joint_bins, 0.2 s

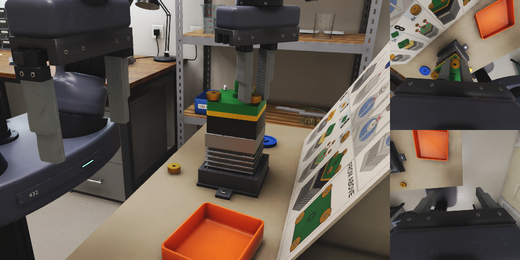R joints -16 18 -4 91 -19 76 12, 452 -193 176, 0 0 -100, 10 -99 0, 96. L joints -25 43 -1 63 -18 82 -7, 544 48 165, 0 0 -100, -58 -81 0, 21. Torso joints 452. Camera 691 -430 301, -42 83 -37, 89 46 0

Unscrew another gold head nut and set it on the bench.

128 128 128 128 128 128 128 223 118 129 110 128 140 127 211 0 128
